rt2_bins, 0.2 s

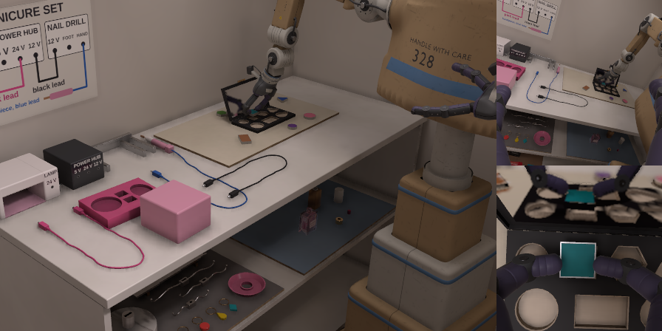R 69 -707 37, 7 -44 -90, -99 -16 0, 26, tips 0 -23 130, 0 19 131. L 341 137 422, 6 -100 -7, -92 -8 38, 126, tips 0 75 146, 0 -74 147. Base. Camera 1426 796 845, -60 -67 -45, -75 66 3

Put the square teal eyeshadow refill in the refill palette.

0 128 129 127 129 127 127 233 128 128 128 128 128 128 128 128 128 128 128 128 0 128 128 128 128 128 128 128 128 128
